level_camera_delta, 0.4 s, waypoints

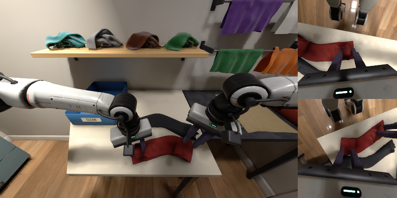R 164 371 205, -15 98 9, -86 -18 47, 26. L -50 435 199, 6 100 2, -95 6 -31, 40. Base. Head 0 38. Camera 451, 0 61 79, 100 0 0

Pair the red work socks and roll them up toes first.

R500500501 L500503500500500500496
